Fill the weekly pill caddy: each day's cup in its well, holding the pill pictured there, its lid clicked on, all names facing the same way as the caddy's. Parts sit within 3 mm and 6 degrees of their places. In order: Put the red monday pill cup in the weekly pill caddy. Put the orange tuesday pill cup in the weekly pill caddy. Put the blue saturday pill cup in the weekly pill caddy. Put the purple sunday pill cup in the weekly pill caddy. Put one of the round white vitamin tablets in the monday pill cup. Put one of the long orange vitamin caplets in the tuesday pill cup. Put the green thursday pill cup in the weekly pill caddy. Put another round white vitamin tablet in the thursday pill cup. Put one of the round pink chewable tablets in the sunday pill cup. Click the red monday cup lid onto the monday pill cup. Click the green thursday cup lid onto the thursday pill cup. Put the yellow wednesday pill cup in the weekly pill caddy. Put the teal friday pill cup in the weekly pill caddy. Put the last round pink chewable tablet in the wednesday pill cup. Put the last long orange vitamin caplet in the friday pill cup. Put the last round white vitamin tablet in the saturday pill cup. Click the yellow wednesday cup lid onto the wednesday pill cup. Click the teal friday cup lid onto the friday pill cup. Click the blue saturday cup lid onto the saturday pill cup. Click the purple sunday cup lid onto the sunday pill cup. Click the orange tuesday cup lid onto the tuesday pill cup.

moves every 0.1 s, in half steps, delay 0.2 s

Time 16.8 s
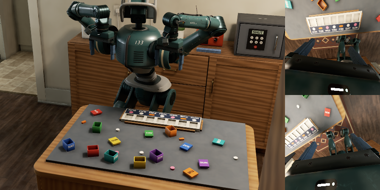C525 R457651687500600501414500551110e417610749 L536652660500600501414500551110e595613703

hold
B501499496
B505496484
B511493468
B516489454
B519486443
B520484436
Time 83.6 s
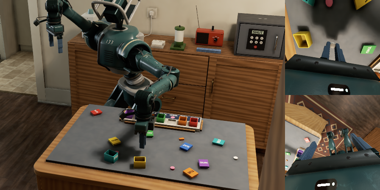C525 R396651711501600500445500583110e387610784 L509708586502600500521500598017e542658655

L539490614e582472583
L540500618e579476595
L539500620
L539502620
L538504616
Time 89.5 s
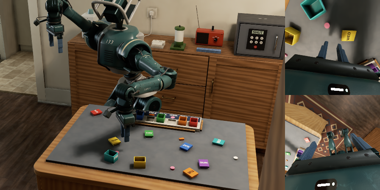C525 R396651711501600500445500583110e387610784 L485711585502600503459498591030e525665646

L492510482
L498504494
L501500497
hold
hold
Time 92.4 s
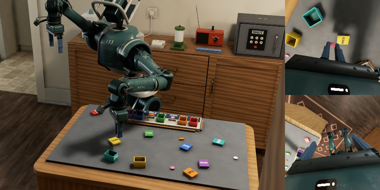C525 R396651711501600500445500583110e387610784 L483703597503600499468501595017e534662650

L515502613503530501500e568480548
L514502611503530501500
L514502611503530501500
L513502614503530501500
L514502611502530499500
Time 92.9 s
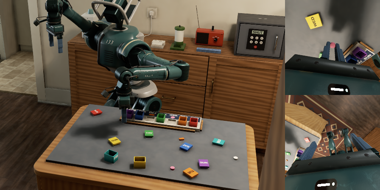C525 R396651711501600500445500583110e387610784 L488703627502600499496501600017e552655664

L512506601502528499500
L511512589503524501500e530498540
L507516564503518501500
L505514539503512501500
L501508519
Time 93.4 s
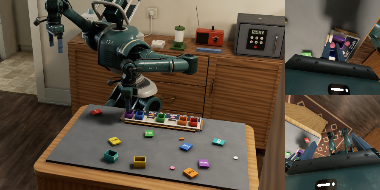C525 R396651711501600500445500583110e387610784 L491705652502600499519501598017e562653675

hold
hold
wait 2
L502502499
L502506499499500498500
L502508499
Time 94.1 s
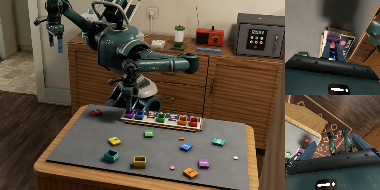C525 R396651711501600500445500583110e387610784 L491706654502600500521500598017e563652676

L502510499
L502510499
L500510500
L498510501
L500510500
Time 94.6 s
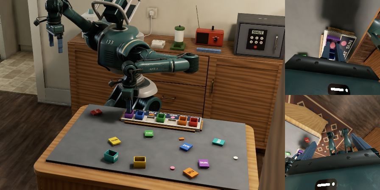C525 R396651711501600500445500583110e387610784 L492708654503600500521500598017e562652676

L500510500
L500510500
L500510500
L500510500
L500510500
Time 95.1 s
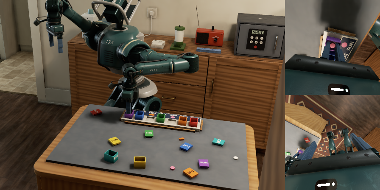C525 R396651711501600500445500583110e387610784 L492711654502600500521500598017e562652676

L500510500
L500508500
hold
hold
L500500500
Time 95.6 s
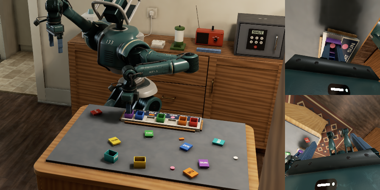C525 R396651711501600500445500583110e387610784 L492714654502600500521500598017e562651676

hold
L500500500500500500510
L500500500500500500504
L500500500500500500494
hold
hold
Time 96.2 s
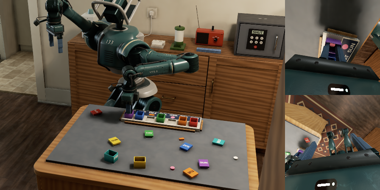C525 R396651711501600500445500583110e387610784 L492714654502600500521500598014e562651676

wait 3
L500488500
L500474500
L500464500
L498464501500498500500
L493476503500488500500
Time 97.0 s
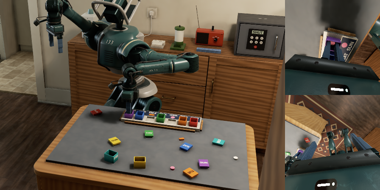C525 R396651711501600500445500583110e387610784 L492709654502600500521500598014e562651676

L484490504500474500540
L471498508500450500540e481508471
L457500511501428502540e470516458
L446502516501412502500
L440502518500400500500
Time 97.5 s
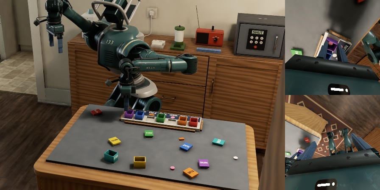C525 R396651711501600500445500583110e387610784 L485705656502600500486500599038e558653670

L439500519500398500500
L438500517501396502500
L440500516501396502500
L438500517500394500500
L437504520500394500500
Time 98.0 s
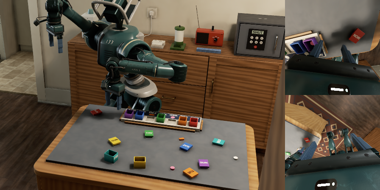C525 R396651711501600500445500583110e387610784 L469706661501600501411500546060e543658656

L438508517500398500500
L444520517500406500500
L452530514500418500500
L465530510500440500500e464512487
L479524507500464500500
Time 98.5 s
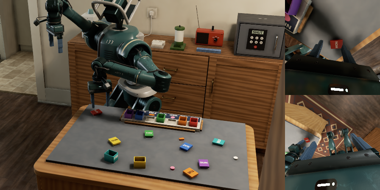C525 R396651711501600500445500583110e387610784 L453710666501600501409502458060e524666646

L490512502498482501500
hold
hold
L502512499501502502500
L502522499
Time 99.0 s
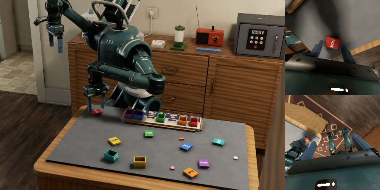C525 R396651711501600500445500583110e387610784 L450713667501600501418501443060e521667645

L500524500
L498520501
L500512500
hold
hold
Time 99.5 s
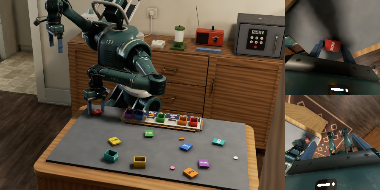C525 R396651711501600500445500583110e387610784 L450718667500600501417501444060e523668646

L500500500500500500479
hold
hold
hold
hold
hold
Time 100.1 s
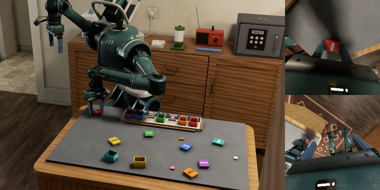C525 R396651711501600500445500583110e387610784 L450718667500600501417501444047e523668646

hold
L500500500500500500490
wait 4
L500486500
L502470499500502500500
L514454498500508500500
L532444493500518500500
L557444487500534500500
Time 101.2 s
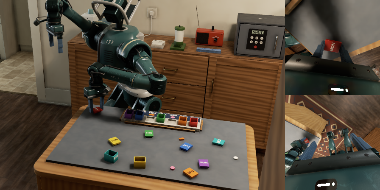C525 R396651711501600500445500583110e387610784 L451712666500600501416501446047e524666646

L581454481500548500500
L603472477500558500500
L612490473499564498500
L618500472499570498500e616466606
L617502473500570500500
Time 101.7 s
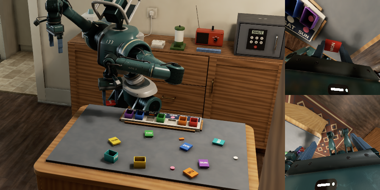C525 R396651711501600500445500583110e387610784 L474702661500600501401500489047e549655661

L617500473500570500500
L618500472499570498500
L618500470499570498500
L618500470499570498500e540512596
L617500473497568499500e525520581
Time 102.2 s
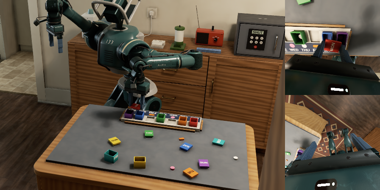C525 R396651711501600500445500583110e387610784 L507703653500600502415499552047e571651692

L620500471499570498500e518518568
L618500470499570498500
L618500470499570498500
L618498470499570498500
L618500470499570498500
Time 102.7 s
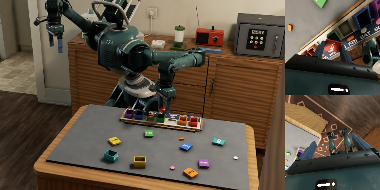C525 R396651711501600500445500583110e387610784 L538703645500600501463499593047e576656710

L606506473499564498500
L592510477498554496500
L566512481498540496500
L540512488499526498500
L518508492
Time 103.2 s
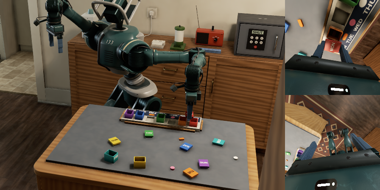C525 R396651711501600500445500583110e387610784 L565705639501600501515499599047e576657713

L505502496499504498500
hold
hold
hold
hold
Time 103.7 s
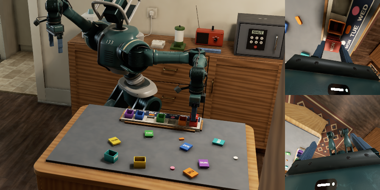C525 R396651711501600500445500583110e387610784 L567706638502600501521499598047e576657712

L502502499
L502506499498500501500
L500510500
L501512502
L500514500
L500514500e500512496
L500514500
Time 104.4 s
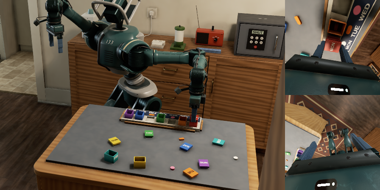C525 R396651711501600500445500583110e387610784 L568708638502600500521500598047e576659713

L500516500
L500518500
L500520500
hold
hold
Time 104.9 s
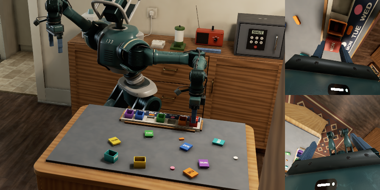C525 R396651712501600500445500583110e387609784 L568709638502600499521500598047e576660713

L500512500
L500506500
L500502500
L500500500500500500510
L500500500500500500509
hold
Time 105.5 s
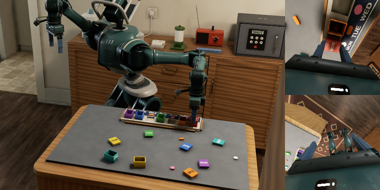C525 R396651711501600500445500583110e387609784 L568709638502600500521500598048e576660713

hold
hold
hold
L500488500
L497476499
L487472495
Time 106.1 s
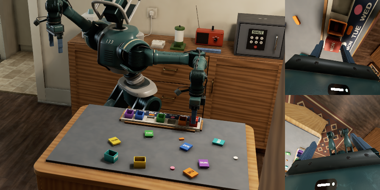C525 R396651711501600500445500583110e387609784 L568708638502600500521500598056e576659713

L469476489500496500504
L443484478500492500500
L420494468500490500500
L399500460500486500500e487500432
L388502456500484500500e480500422
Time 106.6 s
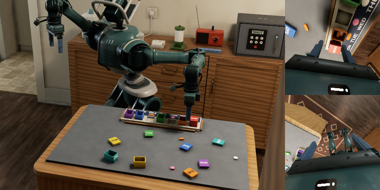C525 R396651711501600500445500583110e387609784 L556703634502600500516500599060e575656706

L385510457501486502500e473500414
L385520457501486502500e468504412
L394530460500486500500e464502418
L409538464500488500500e464502430
L433536474500490500500e473508451
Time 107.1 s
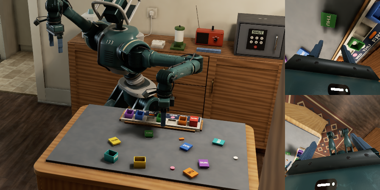C525 R396651711501600500445500583110e387610784 L525707622502600501502499600060e567657683

L460526482499494503500
L482514492
hold
L500500500
hold
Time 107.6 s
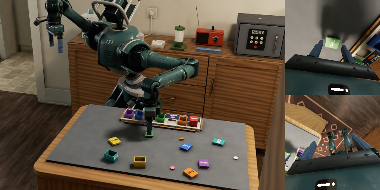C525 R396651711501600500445500583110e387610784 L515713618501600501498499600060e563658675

L502502499
L504512498499498498500
L504520498
L502522499
L501520502
hold
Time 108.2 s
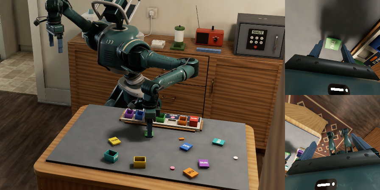C525 R396651711501600500445500583110e387610784 L515716618502600500497500600060e563658675

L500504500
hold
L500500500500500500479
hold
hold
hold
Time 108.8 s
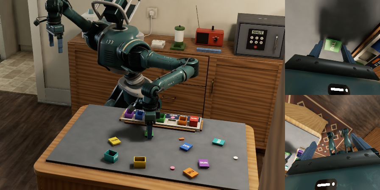C525 R396651711501600500445500583110e387610784 L515718618502600500497500600052e563657675

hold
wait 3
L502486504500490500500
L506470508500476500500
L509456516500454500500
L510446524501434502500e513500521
